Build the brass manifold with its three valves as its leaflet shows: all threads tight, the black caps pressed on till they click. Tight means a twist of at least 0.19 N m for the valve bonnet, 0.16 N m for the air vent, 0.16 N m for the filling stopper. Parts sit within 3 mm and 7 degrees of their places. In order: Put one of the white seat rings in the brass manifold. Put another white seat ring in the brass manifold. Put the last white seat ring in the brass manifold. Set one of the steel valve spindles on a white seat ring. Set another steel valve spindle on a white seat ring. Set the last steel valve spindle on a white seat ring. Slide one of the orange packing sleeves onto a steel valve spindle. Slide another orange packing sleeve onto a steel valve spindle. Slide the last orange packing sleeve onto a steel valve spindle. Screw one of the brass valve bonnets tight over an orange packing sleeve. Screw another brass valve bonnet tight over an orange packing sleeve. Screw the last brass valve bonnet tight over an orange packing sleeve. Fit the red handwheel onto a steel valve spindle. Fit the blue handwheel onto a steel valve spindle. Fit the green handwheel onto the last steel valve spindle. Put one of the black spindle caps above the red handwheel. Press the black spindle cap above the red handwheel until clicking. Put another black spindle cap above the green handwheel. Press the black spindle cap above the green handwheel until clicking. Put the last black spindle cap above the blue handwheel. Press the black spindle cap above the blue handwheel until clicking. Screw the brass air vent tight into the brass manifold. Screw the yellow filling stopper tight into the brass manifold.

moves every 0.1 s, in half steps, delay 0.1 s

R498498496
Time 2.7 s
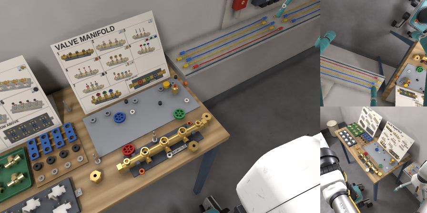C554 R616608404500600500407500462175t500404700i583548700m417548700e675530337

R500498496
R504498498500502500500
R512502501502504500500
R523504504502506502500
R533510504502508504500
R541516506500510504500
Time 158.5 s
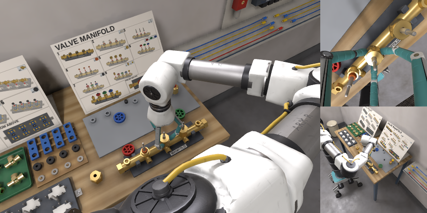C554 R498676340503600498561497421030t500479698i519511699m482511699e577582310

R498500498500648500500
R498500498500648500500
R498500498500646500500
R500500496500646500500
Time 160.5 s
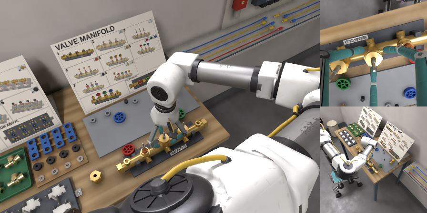C554 R499676340497600499403497524046t500470699i526515700m474515699e580580307

R496496496503420494500
R498496496502390498500
R498498496500372498500
R498498496500364500500
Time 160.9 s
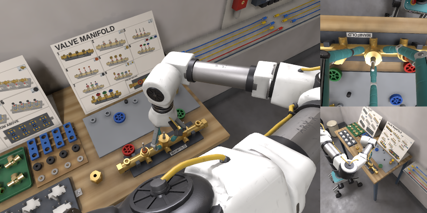C554 R498676340500600500401500489047t500470699i526515700m474515699e578581308

R498498498500360500500
R498496498500360500500
R500496498500360500500
R500498496500360500500
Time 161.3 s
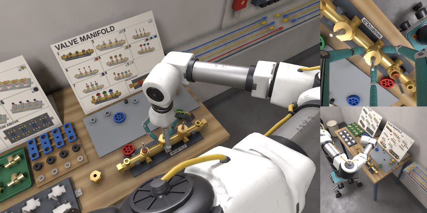C554 R498676340500600500435500424047t500470699i526515700m474515699e578581308

R500498496500360500500
R498498496500362500500
R498498498500362500500
R498498498500360500500
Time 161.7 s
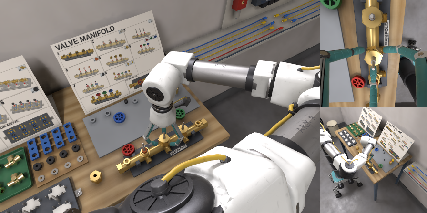C554 R498676339500600500506500400047t500470699i526515700m474515699e578581308

R498498498500360500500e504488500
R500498496500360500500
R500496498500360502500
R500498496500360500500
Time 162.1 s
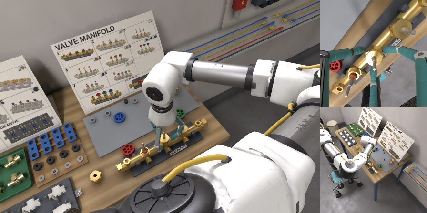C554 R498676340500600500574500432047t500470699i526515700m474515699e578580309

R500498498500360500500
R498498496500360500500
R498498496500360500500
R498498496500362500500
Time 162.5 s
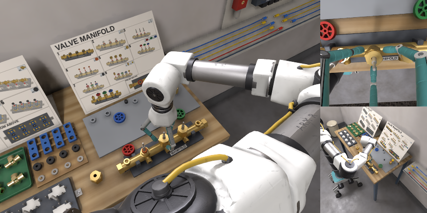C554 R499676340500600500600500503047t500470699i526515700m474515699e578580309

R498498498500362500500
R498496498500360500500
R498496498500360500500
R500498496500360500500
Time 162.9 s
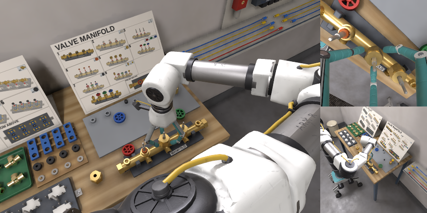C554 R498676340500600500570500571047t500470699i526515700m474515699e578580309

R500498496500360500500
R500498496500374500500t500505500i496497500m504498500
R498498498500398500500e504488500
R498498498500430500500t500505500i496497500m504498500
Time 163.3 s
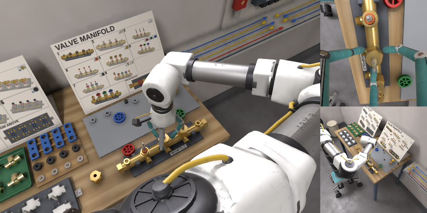C554 R499676339500600500502500600045t500472699i525515700m475514699e578579309

R498496498500460500500t500505500i495498500m504498500
Rt500505500i495498500m504498500
Rt500499500i496498500m499500500
Rt500504499i495497499m505497499
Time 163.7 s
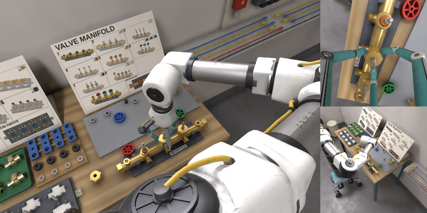C554 R498676339500600500471500596034t500478700i520512700m479512700e578578309

Rt500512496i486491495m516491495
R500498498500508500500t500516495i481489492m520489493
R500498498500546500500
R498498498500588500500i482489493
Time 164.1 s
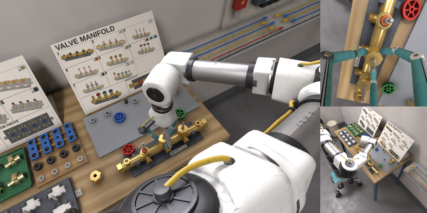C554 R498676339500600500473500596031t500479699i518511699m480512699e578578309

R498496498500622500500i481490493m517489494
R498496496500638500500
R498496496500644500500
R500496496500646500500
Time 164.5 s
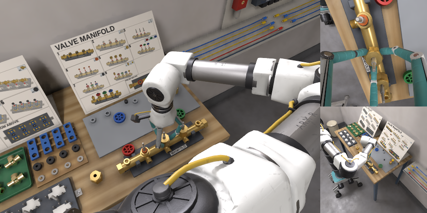C554 R498676340500600500536500593031t500479699i519510699m481512699e578579309

R500496496500646500500
R500496496500646500500
R500496496500646500500t500515496i478489492m519486493
R500496496500648500500t500518494i475488490m521485491
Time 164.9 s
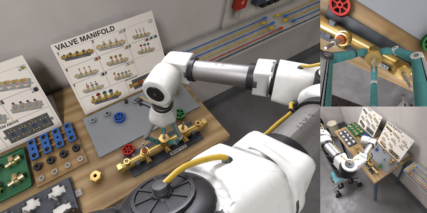C554 R498676340500600500592500539031t500479699i519510699m481512699e578579309

R497496494500648500500t500520494i472487489m524483490
R497496494500648500500m524484490e502494498
R497496494500646498500
R497496494500646500500
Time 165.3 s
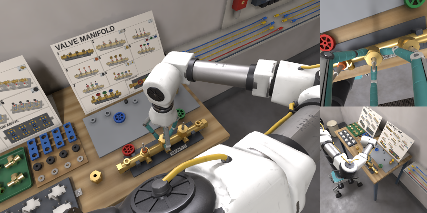C554 R499676340500600500592500461030t500479699i519511699m481512699e578580308

R497496494500646500500
R497496494500646500500
R497496494500646500500
R495496494500646500500
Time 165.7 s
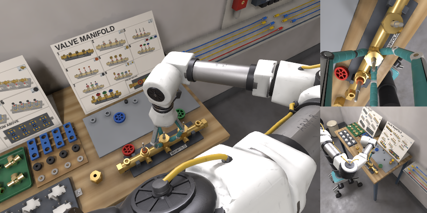C554 R499676340500600500535500407030t500479699i519511699m481512699e578580308

R495496494500646500500
R495496494500646500500
R495496494500646500500
R495496494500648500500
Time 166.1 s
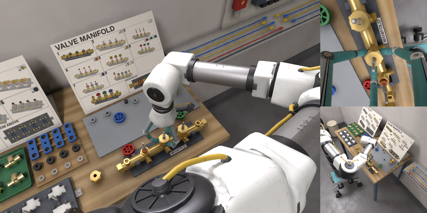C554 R499676340500600500457500410030t500479699i518510699m481512699e578581308

R496496496500648500500e504494498
R496496496500646500500
R496494496500646500500
R496494496500640500500t500515495i479491492m518487493
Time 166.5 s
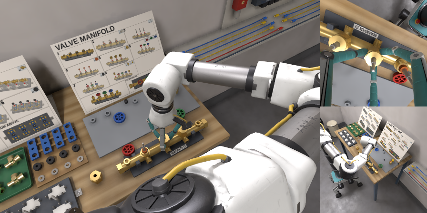C554 R499676340500600500405500468030t500479699i518511699m481511699e578581308

R496494496500604500500t500505499i493497498m506496498
R496496496500562500500t500499500i501500500m500501500
R498496498502528500500t500499500i501501500m499501500
R498496498t500499500i501501500m499501500
